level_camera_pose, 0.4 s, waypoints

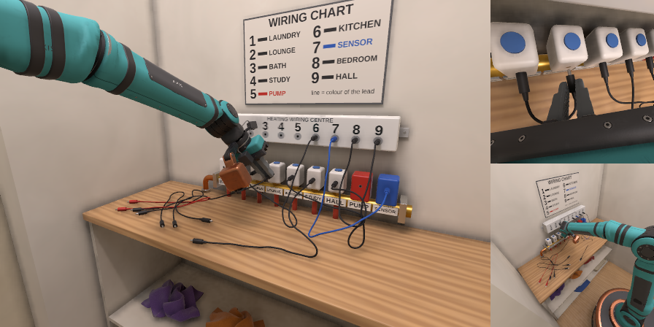R 63 236 794, 60 78 20, 76 -47 -45, 12. Camera 366, -1 25 97, 100 2 0
R516559448560578520576453455012

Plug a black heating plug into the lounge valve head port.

R517559451560578519576453454000
